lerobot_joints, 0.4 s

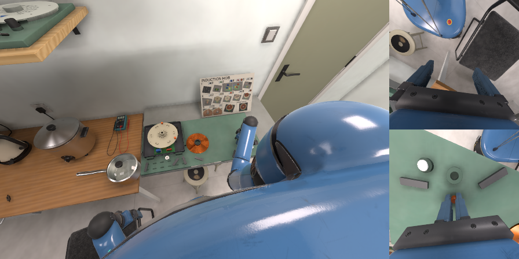R joints 47 6 98 0 -105 -61, 346 -503 833, 0 0 -100, -23 97 0, 13. L joints 13 -34 137 0 -103 -2, 221 248 861, 0 0 -100, -20 98 0, 94. Torso joints 705. Base. Camera 94 -32 1620, 51 -26 -82, -45 -89 0
{"right_j1.pos": 47.0, "right_j2.pos": 6.2, "right_j3.pos": 98.3, "right_j4.pos": -0.2, "right_j5.pos": -104.7, "right_j6.pos": -60.5, "right_grip.pos": 14, "left_j1.pos": 13.2, "left_j2.pos": -34.1, "left_j3.pos": 137.3, "left_j4.pos": 0.1, "left_j5.pos": -103.3, "left_j6.pos": -1.7, "left_grip.pos": 100, "t1.pos": 705.2, "forward.pos": 0.0, "left.pos": 0.0, "turn_left.pos": 0.0}

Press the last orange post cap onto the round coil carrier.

{"right_j1.pos": 42.4, "right_j2.pos": 5.3, "right_j3.pos": 104.6, "right_j4.pos": -0.2, "right_j5.pos": -110.0, "right_j6.pos": -55.9, "right_grip.pos": 0, "left_j1.pos": 13.4, "left_j2.pos": -34.1, "left_j3.pos": 137.2, "left_j4.pos": 0.1, "left_j5.pos": -103.3, "left_j6.pos": -1.9, "left_grip.pos": 100, "t1.pos": 705.2, "forward.pos": -0.2, "left.pos": 0.0, "turn_left.pos": 0.0}
